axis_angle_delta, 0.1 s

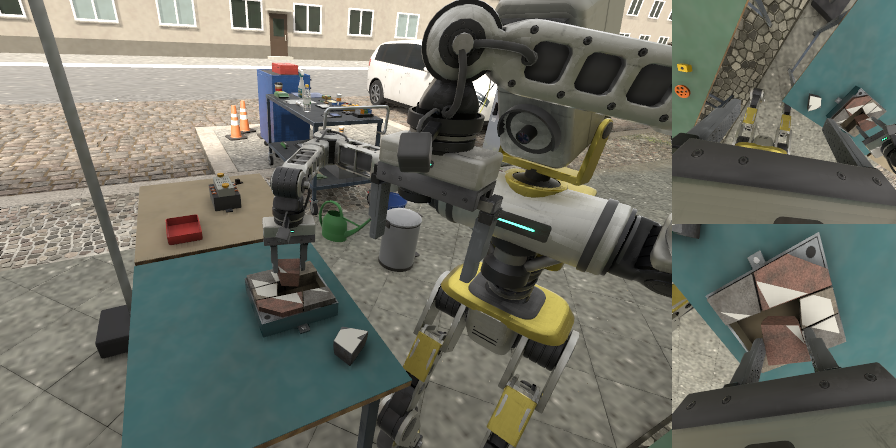R 299 -387 106, 1 -1 -100, 83 -56 1, 52. L 403 -27 373, 0 0 -100, 0 -100 0, 110. Base. Camera 721 123 582, -66 -58 -48, -68 73 5

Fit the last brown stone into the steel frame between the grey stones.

right position: -3.7 2.6 -0.2; rotation: 0.03 0.01 1.00 15.5; gripper: 4.2
left position: 0.0 0.0 0.0; rotation: -0.13 -0.99 -0.04 0.1
base: 0.0 0.0 0.0
